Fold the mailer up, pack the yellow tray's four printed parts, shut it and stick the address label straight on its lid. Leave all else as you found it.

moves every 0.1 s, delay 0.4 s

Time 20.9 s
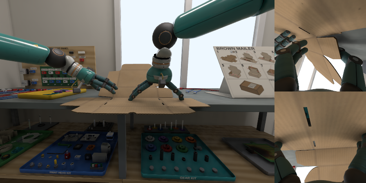C508 R517519354497591541400497500126t500398625i512603628m488600630e585446300 L465512370572558538439525576068t500543646i512458647m488458647e383469286 E502508

L511487482507510509500
L516490485507513509500
L522493490505515507500
L525497496503516504500
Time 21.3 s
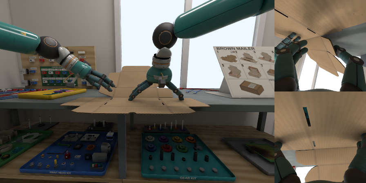C508 R517519354497591541400496500126t500398625i512602629m488600630e585446300 L464506363567562541439515578070t500544645i512458647m488458647e379462282 E502508

L525503503501517501500e519509521
L522508507500516500500t500498501
Rt500503503 L518511510500514500500
L512509509500509500500
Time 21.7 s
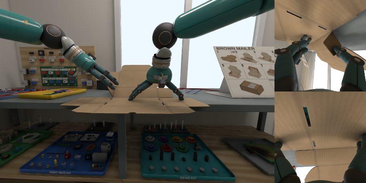C508 R517519354497591541400497500126t500398625i512603628m488600630e585446300 L471502357567567533454501589071t500545645i512458647m488458647e381459283 E502508

L505506505t500499500
Rt500504503
hold
hold
